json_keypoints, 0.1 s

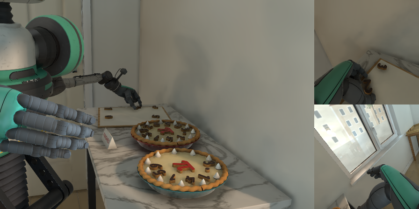R 420 -284 327, 35 85 -39, 93 -35 7, 96, tips 15 -12 123, 21 106 124, 4 106 125, -13 107 122, -28 104 102. L 53 808 24, 60 -4 -80, -6 -100 1, 30, tips 15 -16 124, 15 -78 125, 7 -44 74, -10 -40 66, -22 -39 59. Base. Camera 704 -654 473, -34 90 -27, 93 36 3
{"right": {"points": [377.3, -386.5, 373.4, 365.5, -263.8, 322.7, 473.7, -304.9, 330.9], "thumb": [14.9, -12.0, 123.1], "index": [21.1, 105.6, 124.2], "middle": [3.9, 106.3, 125.3], "ring": [-12.5, 106.7, 121.6], "little": [-28.1, 104.4, 102.2]}, "left": {"points": [-18.8, 813.6, 120.5, 51.2, 783.4, 24.5, 54.3, 833.2, 24.0], "thumb": [15.1, -15.8, 124.5], "index": [15.2, -77.7, 125.3], "middle": [6.6, -43.5, 73.9], "ring": [-9.7, -40.3, 65.7], "little": [-21.7, -39.2, 59.1]}, "base": [0.0, 0.0, 0.000]}

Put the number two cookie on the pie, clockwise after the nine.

{"right": {"points": [377.5, -386.5, 373.4, 365.7, -263.8, 322.7, 473.9, -304.8, 330.8]}, "left": {"points": [-18.7, 813.6, 118.2, 51.2, 783.6, 22.2, 54.3, 833.1, 21.7], "thumb": [15.2, -15.6, 124.5], "middle": [6.6, -43.6, 73.7], "ring": [-9.7, -40.3, 65.5], "little": [-21.5, -39.2, 59.1]}, "base": [0.0, -0.1, 0.000]}
